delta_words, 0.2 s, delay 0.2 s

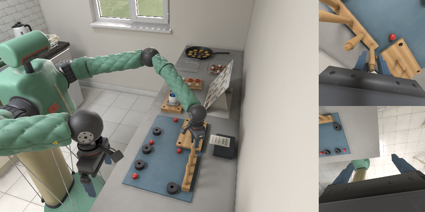R -198 588 426, 0 100 0, -21 0 -98, 110. L 167 890 843, 0 100 0, -31 0 95, 32. Base. Camera 1900, -2 60 80, 100 3 0

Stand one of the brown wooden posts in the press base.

R right 0 tipaway 0 L right 1 tipaway 0 close 24 B500500500
